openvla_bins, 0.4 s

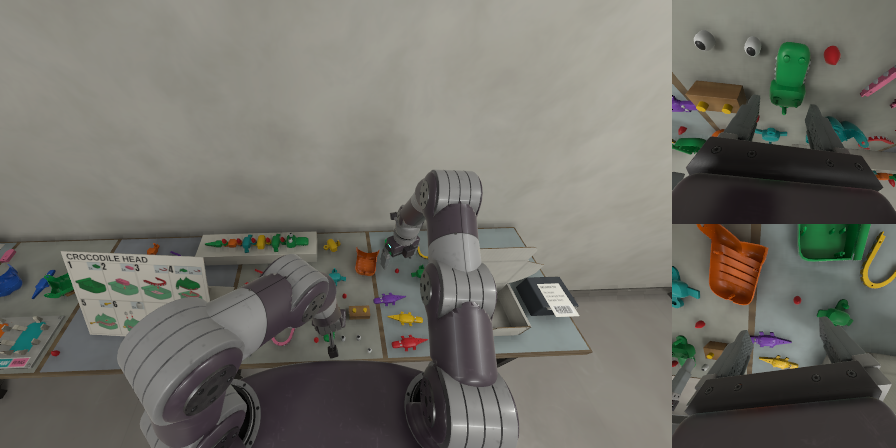R 212 123 908, 0 65 76, 92 -31 26, 94. L -20 301 852, 0 31 95, -100 -4 1, 65. Base. Head -2 49. Camera 892, 0 -65 -76

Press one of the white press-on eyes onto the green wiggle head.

128 128 128 128 128 128 255 138 130 115 92 145 165 176 128 128 128 128 128
